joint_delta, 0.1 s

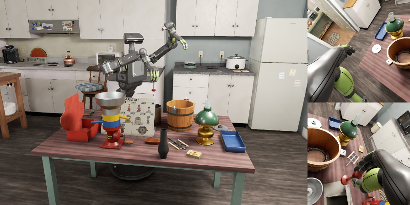R joints 100 59 -74 109 72 -90 55, 503 -277 398, 0 1 -100, 99 -13 0, 16, tips 15 32 124, 22 62 125, 4 63 125, -13 57 122, -27 59 110. L joints 129 21 -77 76 88 -104 55, 483 79 610, 0 0 -100, -100 0 0, 96, tips 15 29 113, 21 -122 114, 4 -122 115, -13 -123 111, -29 -119 91. Torso joints 430. Base. Camera 1537 -1629 748, -58 76 -30, 79 61 1

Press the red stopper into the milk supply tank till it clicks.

R518556502476515493451485t501515496i499490497m501495498r500500500l500500500 Lt500500500i500500500m500500500r500500501l500500501 B500500500
